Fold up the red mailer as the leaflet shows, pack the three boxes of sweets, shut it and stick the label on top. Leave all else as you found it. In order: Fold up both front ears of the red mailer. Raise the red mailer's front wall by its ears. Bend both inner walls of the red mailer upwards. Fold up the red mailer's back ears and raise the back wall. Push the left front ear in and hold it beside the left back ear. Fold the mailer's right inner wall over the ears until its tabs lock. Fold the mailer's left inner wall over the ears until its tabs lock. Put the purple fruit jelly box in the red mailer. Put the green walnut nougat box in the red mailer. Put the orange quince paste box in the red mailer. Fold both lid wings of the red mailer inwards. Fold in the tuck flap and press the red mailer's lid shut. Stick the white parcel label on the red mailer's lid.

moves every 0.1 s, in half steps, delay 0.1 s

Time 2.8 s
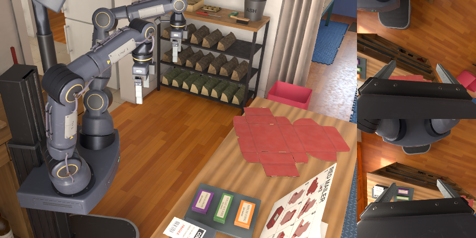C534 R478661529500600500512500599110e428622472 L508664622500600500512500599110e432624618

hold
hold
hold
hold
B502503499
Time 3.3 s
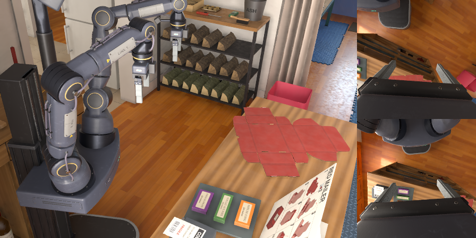C534 R478661528500600500512500599110e428622472 L508664622500600500512500599110e432623618

B504509496
B508516493
B512523490
B516530487
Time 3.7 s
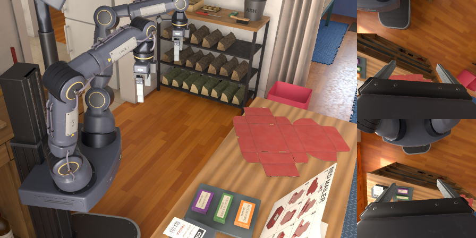C534 R481661531500600500514500599110e431622477 L512664625500600500514500599110e437623623

B518536484
B521542481
B524547478
B527551477
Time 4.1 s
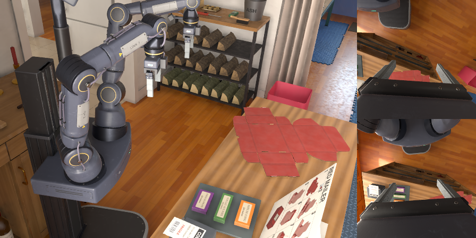C534 R491661543500600500519500598110e438622492 L526664634500600500519500598110e453623637

B529555475
B531558474
B532560473
B533563472
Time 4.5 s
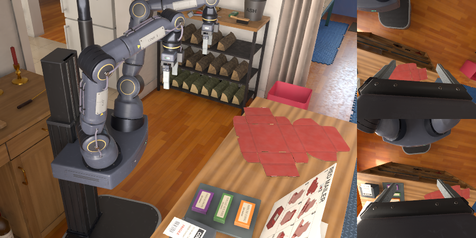C534 R507661558500600500526500596110e451622512 L549664647500600500526500597110e477623656

B533564471
B534565471
B534564472
B533563472
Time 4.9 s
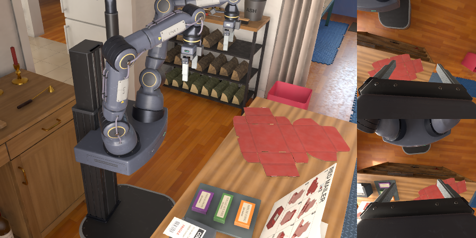C534 R526661574500600500535500594110e466622533 L576664659500600500534500594110e505623674

B531559473
B531558473
B529554476
B525549478
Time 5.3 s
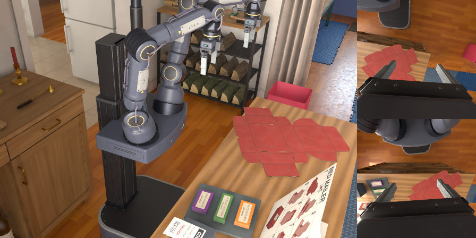C534 R545661588500600500542500591110e482622551 L602664668500600500542500591110e531623688

B523546480
B520539483
B517533485
B514527487
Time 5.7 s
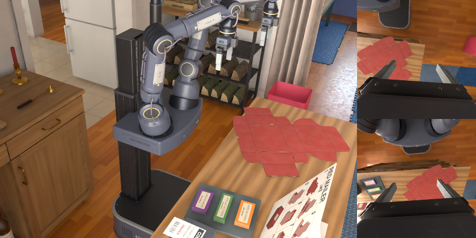C534 R560661597500600500547500588110e493622563 L621664674500600500547500588110e550623697

B511521491
B507513494
B503507497
hold
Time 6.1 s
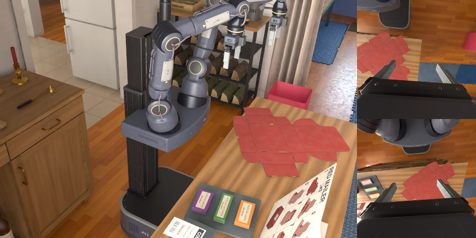C534 R566661600500600500549500587110e497622567 L629664675499600500549500587110e557623700

hold
hold
hold
R506520483500496500494 L486518487500496500494
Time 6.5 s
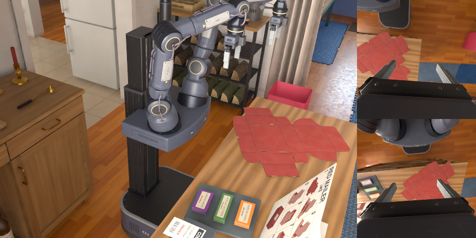C534 R566661600500600500549500587110e498622567 L629664675500600500549500587110e557623700

R513542464503490499483 L469538472497490501483
R521560448505484498500 L458556457496484500500
R527574435505482498471 L451570449496482500479
R532584429503480499500 L445578444496480500500
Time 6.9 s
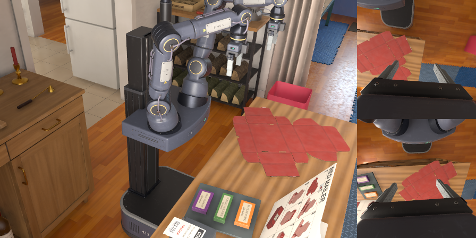C534 R570671592500600502542498591092e497622564 L623674669499600498541502591086e552623703

R532586429504480497485 L444580441496478500488
R534590425505478498500 L442586441495478502500
R534588425505478498488 L442586441495478502488
R536588426504478497500 L442584441493478501500
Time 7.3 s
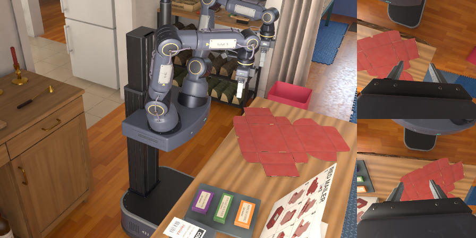C534 R578690576500600506527494596063e502625559 L611692656499600495527505596062e549623705

R534588425504478497487 L442586441493478501487
R533586427504478497500 L444582441495478502500
R533588427504478497488 L444584441495478502488
R532586429505480498500 L448584443495478502500
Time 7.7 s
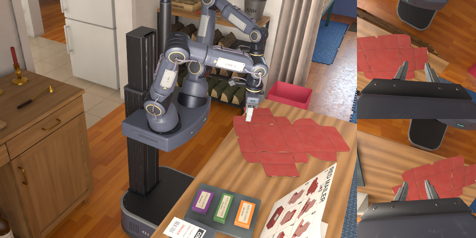C534 R586709560500600509511491599038e512630552 L599711643499600491510509599037e553623703

R531588433504480497497 L449586449495478502500
R522586451501484498500 L463582462496486500500
R514582471501492498500 L476578477
R506570487 L487566491498498499500
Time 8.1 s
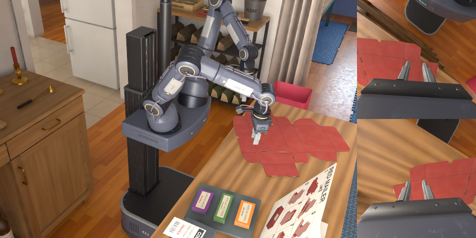C534 R592729547499599512498488599030e522639545 L590729633500599489498511599032e563624695

R500554496 L495550497498498499497
R497528501 L499526502
L499508502
hold
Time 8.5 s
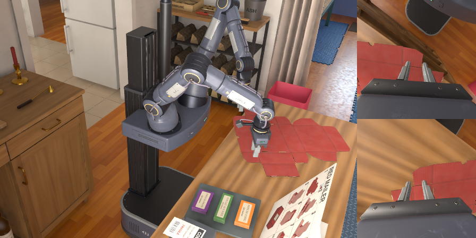C534 R592739546500599512497488599030e524641543 L590738632501599488497512599030e568625691

hold
L499498502
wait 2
R499498502500498500500
hold
R497498501500500500500
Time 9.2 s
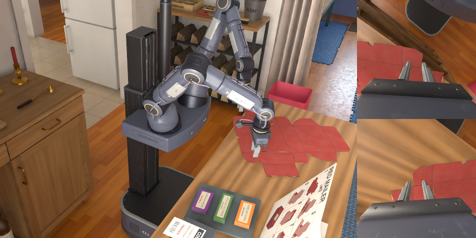C534 R592738546500599512497488599030e524641543 L590738633501599488497512599029e568625691

R497502501 L499502502
R497516501 L498516504
R496530503 L496530503
R494540504 L496540503
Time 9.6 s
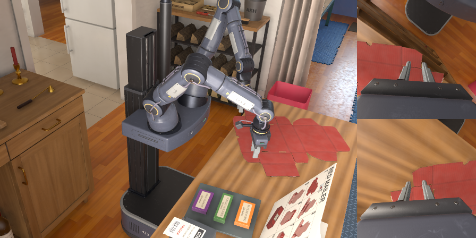C534 R592742547500599512497488599030e525642543 L589742633501599488497512599029e570625689

R494542504500502500500 L496542503
R497538501 L498538504
R499530502 L497530501
R497518512 L498518490500500500500
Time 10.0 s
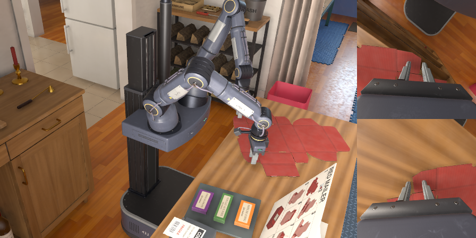C534 R592750547499599512498488599030e528645542 L589750633501599488497512599029e576627683

R497506519 L500504482
R497502521 L501500485
R497498519 L499496493
R498488517 L498484495
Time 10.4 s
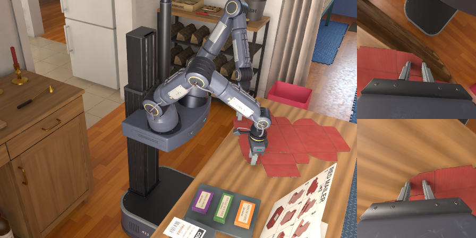C534 R591750548500599511498489599032e529645543 L589750631500599489497511599031e577628681

R498474517 L500472491
R497464519 L500464487
R497468519 L500466487496500500500
R500486500513500500500 L500484504487500500500
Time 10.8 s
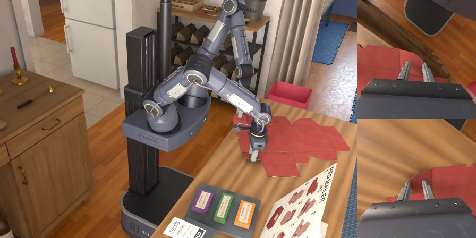C534 R591744549500599511498489599032e526642544 L589744631500599489497511599031e573626685

R501506480522500500500 L499506524479500498500
R499528475520500501500 L498526526480500499500
R500534491513500500500 L499534511487500498500
R500524513 L499526488494500499500
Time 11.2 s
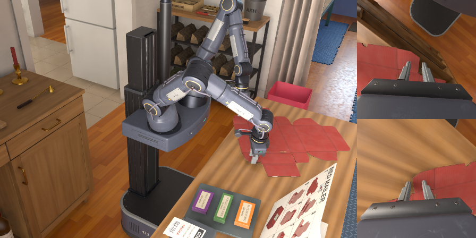C534 R592749546499597523498477597030e527648538 L589749634501597477497523597029e574627689

R498506528504500500500 L498506472
R498482532512498499500e491502491 L501476476489500499500
R498458528520498496500 L499454484481500497500
R497448534525498485500 L501444476477502482500
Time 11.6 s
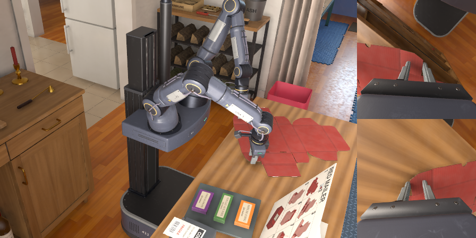C534 R592745549500596529497471596033e525647536 L589746630501596471497529595032e572626692

R497454538524498474500 L499452470479502470500
R497468530518498473500 L497466474483502472500
R497478519512498479500 L497480483490502480500
R498484517511500483500 L501486485493502483500
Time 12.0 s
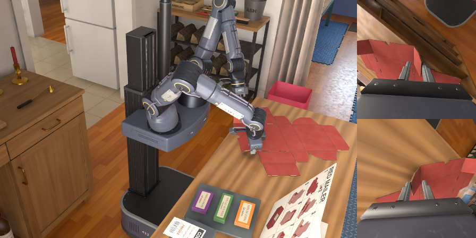C534 R591738555516590542490460591030e515645533 L589738625518590460505540592029e562623693

R497486514508500484500 L500486487492502485500
R496486513507498486500 L497486488492502485500
R497490516504498487500 L495490488495500487500
R497494516503498486500 L497494488498500486500
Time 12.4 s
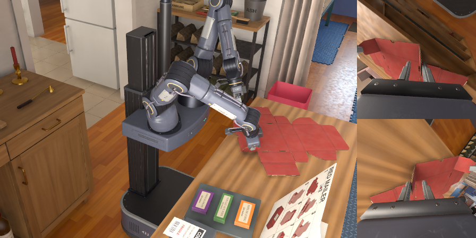C534 R591736558525585546485457589030e510644532 L589736622527586456511543590029e558621691

R498494517502500487500 L500494487498500486500
R497494516503500488500 L499492484497500488500
R497494516503498488500 L499492484497500488500
R497494521503498488500 L499494479496502489500
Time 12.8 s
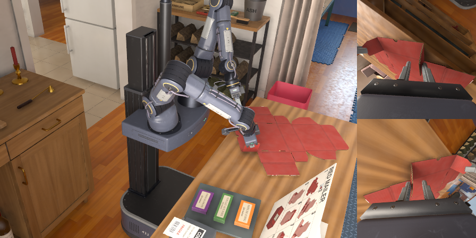C534 R590735561532582548480456588030e506644531 L589735619535582455515543589029e560621688

R497494534504498493500 L500494469495502493500
R499498544505498498500 L500496460495502497500
R500504547506498501500 L499504457494502499500
R499510544506498501500 L500510460494502499500e541512462
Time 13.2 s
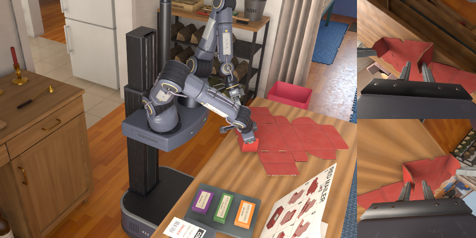C534 R590735569534579551478454586030e506644531 L589735611537579451518546587029e564622681

R498516541504498500500 L501516462496504500500e559522471
R498520537504498500500 L501518467496504500500e572532480
R497522530504496500500 L500520473494502499500e580538486
R497522525506496501500 L497524479494502499500e581544489
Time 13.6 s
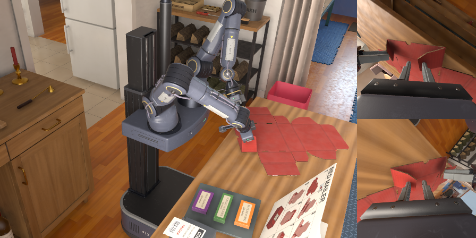C534 R590739577533577554476451584030e510647530 L589739604536577448519548585029e578628676

R497522519506498501500 L497524483494504499500e575548492
R497522514504498500500 L497522488495502502500e564546496
R497518510503498499500 L499518493496502500500e551538496
R500512504499502497500 L501510498501500498500e528522493
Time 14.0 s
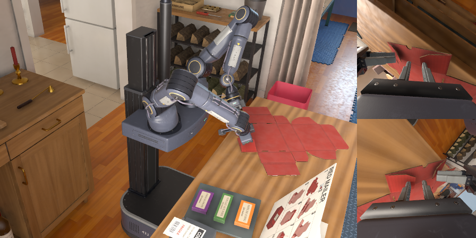C534 R590744580532575558475448582030e512651527 L589744600535575444521552583029e592637674

R501492494488506492500 L501492507512494493500e491494491
R503476484476512486500 L503478517524488487500e463472484
R505466471467518482500 L505466531531482482500
R508466461462522477494 L506466543537478478494
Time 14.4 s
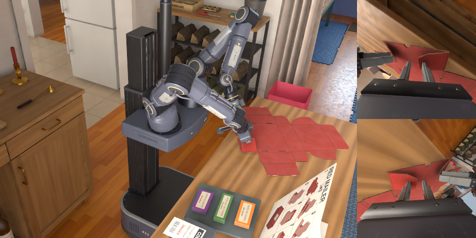C534 R591740576544580542478464591030e509642534 L590740604546579460517536592029e586633672

R509478453460524476500 L505478549539476479500
R509492449462526477500 L504490555541474480500
R512504452468524478500 L508506551535474479500
R511514459472522480500 L510516543528478480494
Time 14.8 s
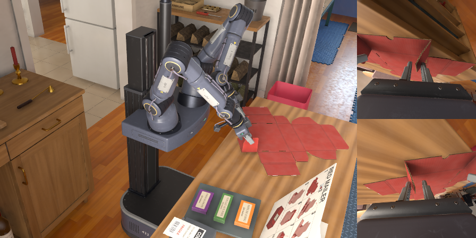C534 R593738566562577512491492599024e509631550 L592738615562578492503507600023e581631661

R506514474484514488494 L507514528517486488500
R502504487 L501506516507494495494
R498500495498502499494
L499498502500500500496
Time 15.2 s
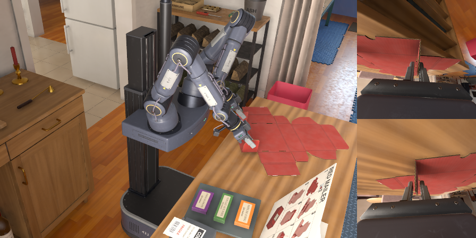C534 R594740562567574502498500600012e514630554 L593740618567574502497500600011e582633655

R499500502500500500496 L499498502
R499498502 L499500502500500500497
R499498502500500500497
hold
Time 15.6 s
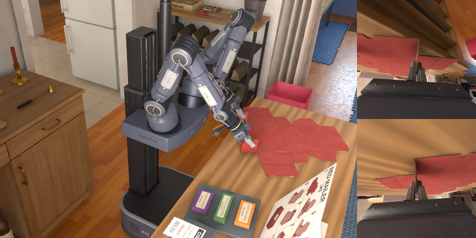C534 R594740562567574502498499600002e514630554 L593740618567575502497500600002e582633655

hold
hold
L499500502500500500504
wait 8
R497498501
hold
hold
R488494497498508517500 L504496500500508518500
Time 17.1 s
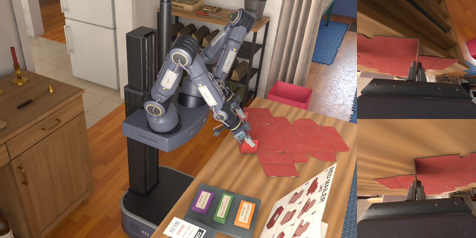C534 R594740562567574502498499600002e513630554 L593740618567575502497500600002e581633655

R478490496500516536500 L511492496500516536500
R469488496502524546500e510468607 L517490493502524546500
R461490490505530549500e516480595 L520492483505530549500
R452494483508536553500e522492569 L522494473508534551500
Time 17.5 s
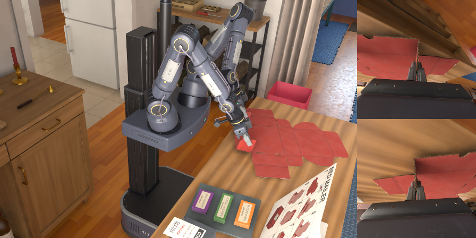C534 R588738560542591495514499599002e515624573 L596738616541591495514499599002e583631675

R449496482511538554500 L526496466511536554500
R452500483515536556500 L526502461516534554500e575558501
R459504484521534557500 L525504459519534556500e590578475
R468510484526528557500 L521510461524528556500e589590450
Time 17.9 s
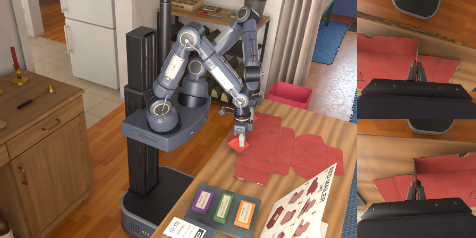C534 R579738557502600500541500591002e524627579 L602738608501600500540500592002e597642677

R480514486526520553500 L518514467526520551500e574590436
R495518488517510533500 L515518478518512531500
R504520491 L513520486
R511524492 L516524490
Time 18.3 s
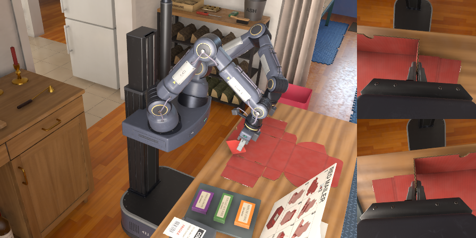C534 R578740554477596514549500587003e537635575 L605740603476596514549500587003e607655667

R517530488498498499504 L521530488
R517534488 L520534487
R513534491497500496500 L516532490
R508528493 L510526494497500496500
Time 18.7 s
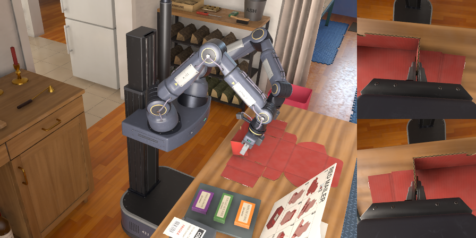C534 R582745552476596514550500587003e542639573 L609745601476596514549500587003e609659664

R504522495 L506522496
R499516497
hold
hold
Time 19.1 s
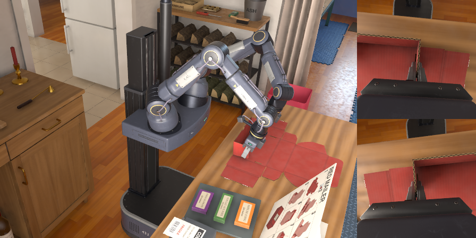C534 R583747551477596514550500587003e544641573 L611747600476596513549500587003e610660663

hold
R495506502499498497527 L497506501499500497527
hold
hold
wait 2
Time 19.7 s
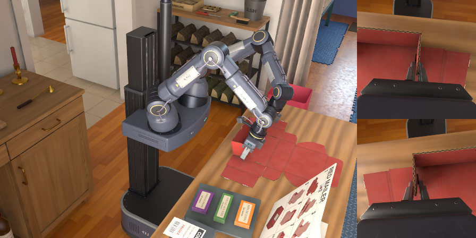C534 R582748551477596513550500587028e543641573 L611748600476596513549500587021e610660663

hold
L497498501
hold
R503484499 L501484498
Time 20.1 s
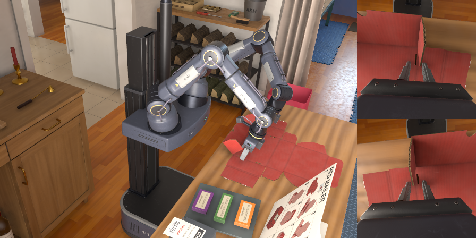C534 R583748551477597513549500587030e543640573 L610748600477596513549500587030e610660664

R510456494 L509456495
R511426483499500497505 L519426498499500497505
R508406470496500494500 L528404507495500496500e481466524
R491416446494500481530 L541416535486500484530e476454564
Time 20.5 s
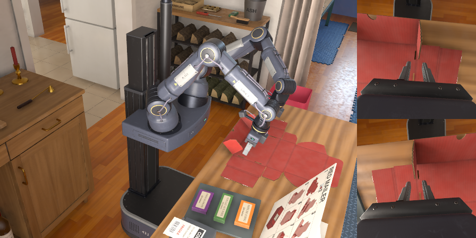C534 R585734548480597512549500587030e538636573 L614734600479597511549500587030e607654666

R461454416488502461500 L553456577473500469500e459438616
R445500404487502458521 L553500597474498467531e456450621
R447534412 L547534590485498481500
R464552429498500495504 L543552568495500496506
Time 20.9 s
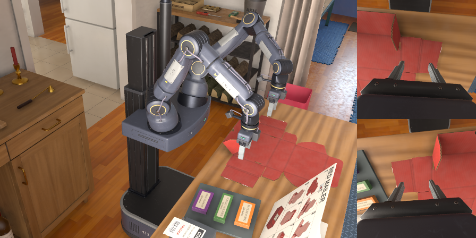C534 R575731529503600505549494587066e522629565 L625732618497600495548505587066e599645688

R477550447 L533548545
R483534467 L518534531
R491514487498500499500 L506514516
hold
